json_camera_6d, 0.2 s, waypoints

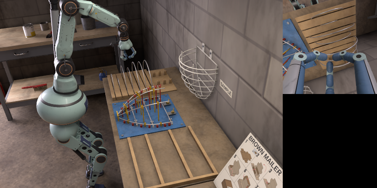R -96 -250 1965, 11 75 65, 54 -59 60, 15, tips 0 -16 133, 13 8 133, -13 8 133. Base. Camera 1871, -7 -85 -53
{"arm": {"position": [-0.096, -0.250, 1.965], "rotation": [-0.836, -0.285, 0.469, 0.538, -0.591, 0.601], "gripper": 0.015, "thumb": [0.000, -0.016, 0.133], "index": [0.013, 0.008, 0.133], "middle": [-0.013, 0.008, 0.133]}, "base": [0.000, 0.000, 0.000]}

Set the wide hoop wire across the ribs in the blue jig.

{"arm": {"position": [-0.114, -0.226, 1.968], "rotation": [-0.540, -0.591, 0.599, 0.840, -0.413, 0.350], "gripper": 0.014, "thumb": [0.000, -0.015, 0.132], "index": [0.013, 0.008, 0.132], "middle": [-0.013, 0.007, 0.132]}, "base": [0.000, 0.000, 0.000]}
